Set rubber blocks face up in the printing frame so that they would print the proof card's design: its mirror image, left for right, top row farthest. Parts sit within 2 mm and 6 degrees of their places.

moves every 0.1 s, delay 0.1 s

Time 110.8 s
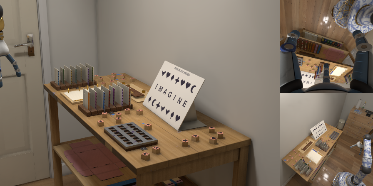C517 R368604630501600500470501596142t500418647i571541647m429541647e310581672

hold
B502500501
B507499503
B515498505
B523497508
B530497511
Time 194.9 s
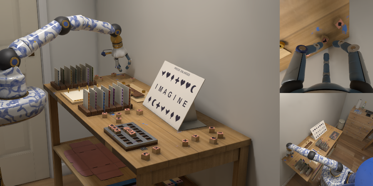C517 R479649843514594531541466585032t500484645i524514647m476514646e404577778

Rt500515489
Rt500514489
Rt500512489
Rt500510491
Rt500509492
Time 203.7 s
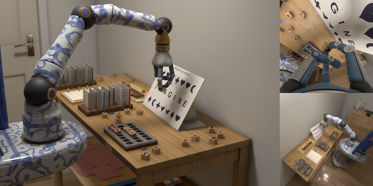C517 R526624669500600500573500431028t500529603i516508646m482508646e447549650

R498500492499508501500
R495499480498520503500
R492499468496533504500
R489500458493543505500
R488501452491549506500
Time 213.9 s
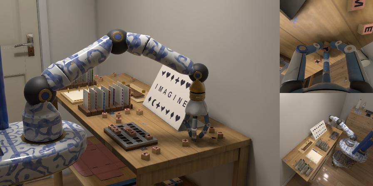C517 R556660621500600500569500428024t500481647i518510647m482510647e480570634

Ri490495494
Ri490496495
Rt500504499m511496495
Ri491498496
hold
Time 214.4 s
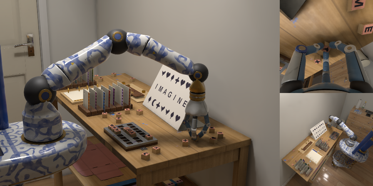C517 R556660621500600500569500428020t500483645i517508645m483508646e480570634

hold
R499496499i490498496
R497489496500497500500
R489478489500489500500
R481469482500479500500
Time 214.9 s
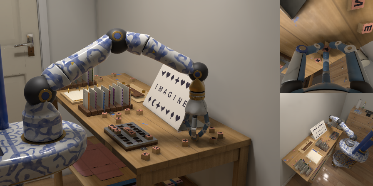C517 R556659620500600500570500429020t500484645i517508645m483508646e479568633

R469472474500467501500m511497495
R460480469500458501500
R456490470500453501500m512497495
R454496474500450501500
R454499481500450502500
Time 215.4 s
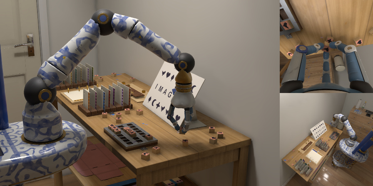C517 R539647608501600500598499481020t500484645i517508645m483509646e467549625

R454500487500450502500i490498496e472475482
R454500493500450501500
R454500500500450501500
R454499506500450501500
R454500512500450501500
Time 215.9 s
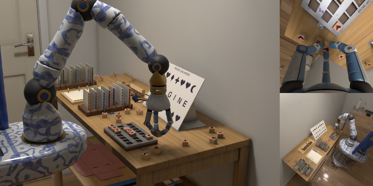C517 R516647602501600500576499565020t500484645i517508645m484509646e451535615

R455500519500450501500
R455500524499450502500i489499496
R456503529500452502500
R459507531500456501500
R468512528500465501500
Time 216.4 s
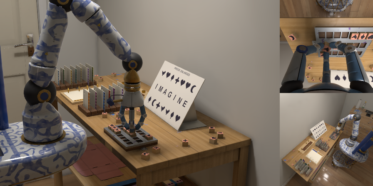C517 R492648613500600500497500600020t500484645i517509646m484509646e435527609

R478516521501476501500
R489514512501487501500t500503499
R496508504
R499503501
hold
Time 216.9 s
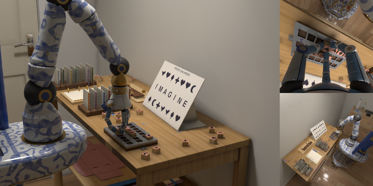C517 R483654623500600500459500591020t500484645i517509646m483509646e434527610

Rm512497495
hold
hold
R501501501502498501500t500502499
R502502502503497501500
R502503502502498501500
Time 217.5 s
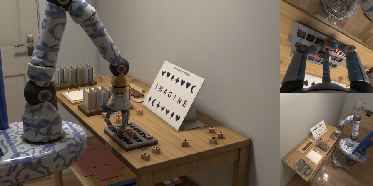C517 R482654623499600501458499591020t500484645i517509646m484509646e434527610

R501504501
R500504500m513497495
R500503500
hold
Rm513497494
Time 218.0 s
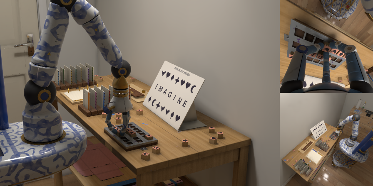C517 R483656624498600503457497590020t500484645i517509646m484509646e437528611

hold
hold
Rt500497499i502501499m498501499
hold
Rt500497499i502502499m498502499
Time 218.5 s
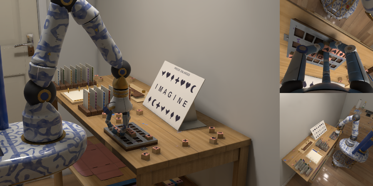C517 R483656624498600503457497590021t500483645i517509646m483509646e437528611

Rt500495500i502502499m497503500
Rt500495501i503503500m497502501
Ri503502501m499500501
Rt500497502i501501501
Rt500497502
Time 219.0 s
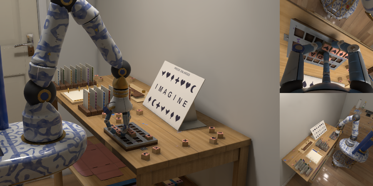C517 R483656624498600503457497590032t500475646i522512645m480511646e437528611

Ri499500501
Ri500500501
Rm500500501
hold
R500499500t500498500i503502500m496503500
R501492499t500492500i508504500m491506500
R505485499t500490500i509505500m489506500
R515481497500504500500
R528482495499507500500m496502500
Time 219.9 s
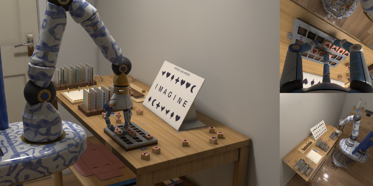C517 R484652623499600503457497590051t500466647i529516646m471517647e435527610

R543487492499511500500i502501500
R553492489499514500500
R559497488499515500500
R561499488499516499500e540519514
R562500488499516499500
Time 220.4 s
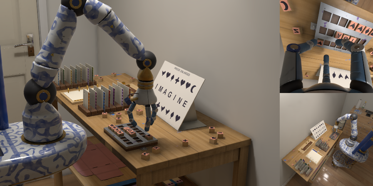C517 R509647618498600502479498598056t500464647i531518646m469518647e445531612

R562501488499516499500
R560504488499515498500
R556508489499514498500
R544513492499511498500
R530517494500508498500
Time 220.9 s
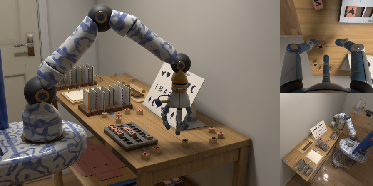C517 R539649611498600500505500600056t500464647i531518646m469518647e467546616

R516514497
R506509499500502499500
R501504500
hold
hold
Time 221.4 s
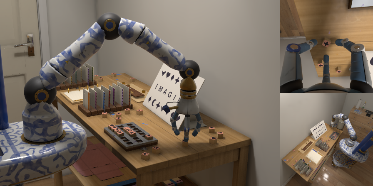C517 R545654609499600500511500599056t500464647i531518646m469518647e474553616

R499503500t500503500i498499500m503499500
R498507499t500509500i493496500m508496500
R498511498500499499500t500512500i490494500m511494500
R499512499t500512500i490494500m511494500
R499510500t500511500i490494500m510494500
R500507500t500503499i497498499m504498499
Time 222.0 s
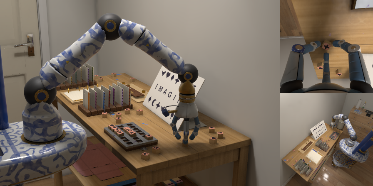C517 R545658609500600500510500599035t500475647i523513647m478513647e475553616

Rt500506498i492496497m508495497
R500501499t500501500i499500500m502499500
Rt500504499i495498499m505497498
Rt500506498i491495497m509495496
Rt500508497i489494495m512494494
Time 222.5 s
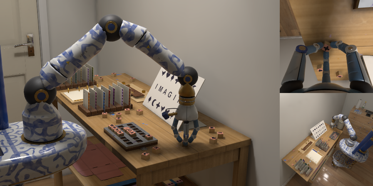C517 R545660609501600500510500599023t500482646i518510646m483509647e476554616

hold
R499499500i489496495
R498494501t500504498m511497495
R494487501500499500500
R482476502500495500500i488497495
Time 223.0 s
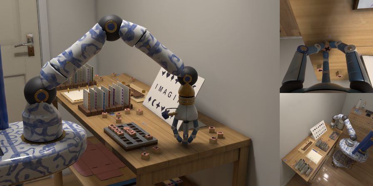C517 R545659609501600500510500599018t500485645i518508646m484507646e475554616

R467468504500490500500t500503498
R449472506501485501500
R438483508500482501500m512498495
R433493508500481501500t500503499
R431498509500480501500
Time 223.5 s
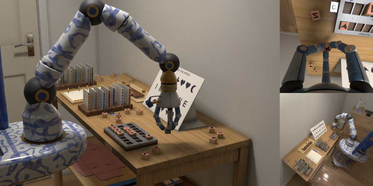C517 R525648612501600500491500600018t500485644i517509646m484507646e457538614

R431501508500480501500
R434504508500480502500
R445511506500484502500
R460516505500488501500i487497495
R478514503500493501500
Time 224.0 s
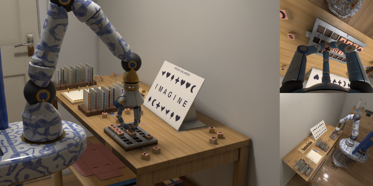C517 R492649617501600501459500591018t500485645i517509646m484507646e436527608

R490509501m512498495
R497505500
Rt500502499m512499495
Ri487497494
hold
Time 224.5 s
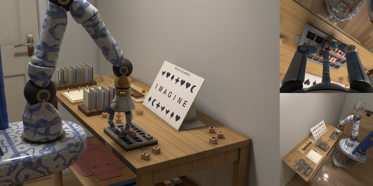C517 R486654617500600501453500588018t500485645i517509646m484508646e436527609

R501500500500500501500
R502501499502499503500i487498495
R502503499503499504500
R502504500503499503500
R501504500
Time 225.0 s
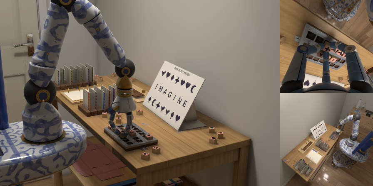C517 R486654617497600503452496588018t500485645i517509646m484508646e438528609

R500504500
R499504500
hold
R500502500t500501500m512499496
hold
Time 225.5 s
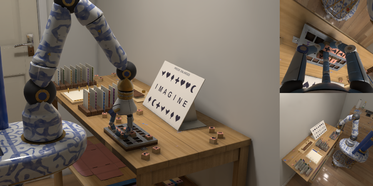C517 R487656617496600504452494588018t500486645i517509646m484508646e440529609

Rm513500495
Rt500497499i502501499m498501499
hold
Rt500497499i502502499m497501499
Rt500496500i502502500m498502500
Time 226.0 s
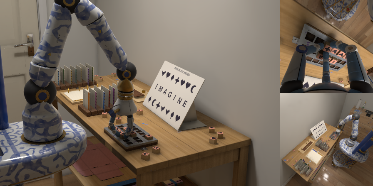C517 R487656617496600504452494588022t500483644i519510645m483508645e440529609

Rt500494501i504503501m497503501
Rt500494502i502502501m498502501
Rt500495502i501501501
hold
Rm500500501
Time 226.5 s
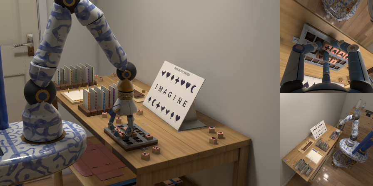C517 R487656617496600504452494588033t500475646i522513646m480511646e440529609

Rt500499500
hold
Rm501501500
hold
R500499500t500498500i503502500m495503500
R501492499499502500500t500492500i508504500m490505500
R501485498499505500500t500490500i509505500m489506500
R503481494499515501500
R507481489499526501500
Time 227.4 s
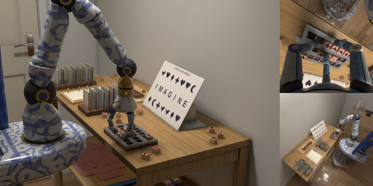C517 R487652617496600504457495590051t500466646i529516646m471516647e438528608

R510487484498538501500
R512494481497548501500
R513499479497552501500e506503505
R514500478497553501500
R513500478497553501500
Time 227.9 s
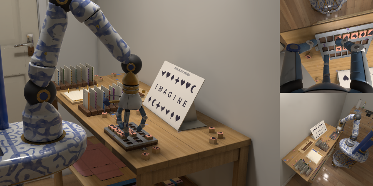C517 R493648607497600503533498594056t500464646i531518646m469518647e436527607

R513500478497553501500
R513500478497553500500
R513500479497553500500
R513500479498553500500
R513500479498553499500
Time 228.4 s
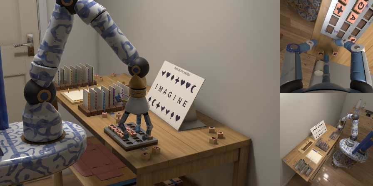C517 R499648596498600502596502527056t500464646i531518646m469518647e442530610

R513502478498552499500
R512504479498550499500e517509512
R510511483498541500500e519511512
R508515488499529499500e519511509
R504514493499516499500e513508504
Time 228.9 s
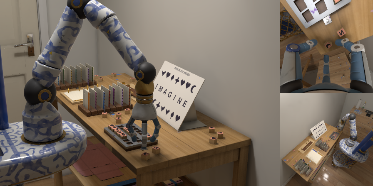C517 R505651585499600501584501446056t500464646i531518646m469518647e450534614

R501509497500507499500
hold
R500501500
hold
hold
R500500499t500502500i498499500m503499500
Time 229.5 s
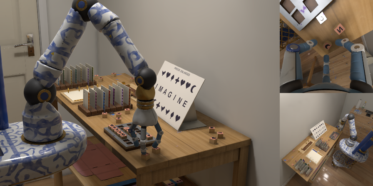C517 R506654584500600501578500437056t500464646i531518646m469518647e454536615

R500501498499500501500t500507500i496498500m504497500
R501503497499501501500i496498500m504497500
R501505496i496498500m504497500
R501507496500501500500t500504500i496498500m505498500
R500508498t500500501i499499500m501500500
